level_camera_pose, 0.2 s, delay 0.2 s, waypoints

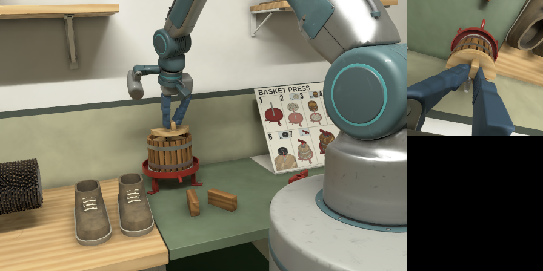R -113 260 1106, -12 94 32, -94 -1 -34, 13. Base. Camera 470, -1 26 96, 100 4 0
R472565526488594532406499466013 B500500500

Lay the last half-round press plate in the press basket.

R471566527488594532406499467000
